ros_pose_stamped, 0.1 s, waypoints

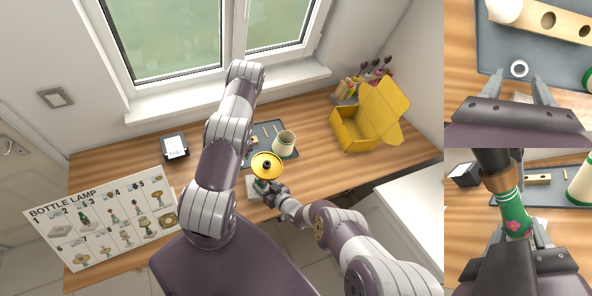R 362 245 71, 15 87 -47, 98 -18 0, 55. L 379 399 60, 1 0 -100, 91 -41 0, 59. Base. Head 50 56. Camera -11 57 905, 36 43 -83, 76 -64 0
right_pose: {position: {x: 0.3621, y: 0.2452, z: 0.0707}, orientation: {x: -0.658, y: -0.550, z: -0.393, w: 0.332}}
right_gripper: {position: 0.0549}
left_pose: {position: {x: 0.3791, y: 0.3992, z: 0.0604}, orientation: {x: -0.840, y: -0.543, z: -0.004, w: 0.000}}
left_gripper: {position: 0.0591}
base: {forward: 0.0000, left: 0.0000, turn_left: 0.000}
head: {pan: 0.871, tilt: 0.976}

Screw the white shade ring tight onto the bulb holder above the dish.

right_pose: {position: {x: 0.3618, y: 0.2458, z: 0.0707}, orientation: {x: -0.656, y: -0.552, z: -0.394, w: 0.332}}
right_gripper: {position: 0.0427}
left_pose: {position: {x: 0.3789, y: 0.3994, z: 0.0616}, orientation: {x: -0.840, y: -0.543, z: -0.001, w: 0.003}}
base: {forward: 0.0000, left: 0.0000, turn_left: 0.001}
head: {pan: 0.858, tilt: 0.973}
